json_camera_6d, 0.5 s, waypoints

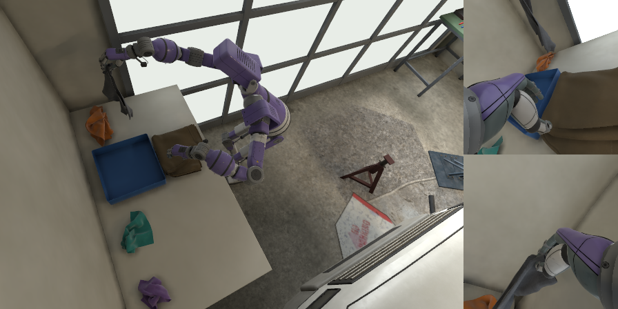R -604 -416 1269, -66 47 59, -71 -13 -69, 1, tips 15 43 122, 22 59 125, 4 59 125, -13 55 122. L -295 7 1439, -30 40 86, 90 42 12, 51, tips 15 -14 124, 21 -80 126, 4 -80 126, -12 -81 122. Base. Camera 1469, 15 -46 -87
{"right": {"position": [-0.604, -0.416, 1.269], "rotation": [0.252, 0.874, -0.416, -0.710, -0.126, -0.693], "gripper": 0.001, "thumb": [0.015, 0.043, 0.122], "index": [0.022, 0.059, 0.125], "middle": [0.004, 0.059, 0.125], "ring": [-0.013, 0.055, 0.122]}, "left": {"position": [-0.295, 0.007, 1.439], "rotation": [0.311, -0.817, 0.487, 0.900, 0.417, 0.125], "gripper": 0.051, "thumb": [0.015, -0.014, 0.124], "index": [0.021, -0.080, 0.126], "middle": [0.004, -0.080, 0.126], "ring": [-0.012, -0.081, 0.122]}, "base": [0.000, 0.000, 0.000]}

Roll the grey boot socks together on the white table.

{"right": {"position": [-0.604, -0.416, 1.269], "rotation": [0.252, 0.874, -0.416, -0.710, -0.126, -0.693], "gripper": 0.000, "thumb": [0.018, 0.060, 0.114], "index": [0.021, 0.046, 0.120], "middle": [0.004, 0.053, 0.122], "ring": [-0.013, 0.055, 0.122]}, "left": {"position": [-0.295, 0.007, 1.439], "rotation": [0.311, -0.816, 0.487, 0.900, 0.417, 0.125], "gripper": 0.052, "thumb": [0.015, -0.013, 0.124], "index": [0.021, -0.080, 0.126], "middle": [0.004, -0.079, 0.125], "ring": [-0.012, -0.080, 0.122]}, "base": [0.000, 0.000, 0.000]}
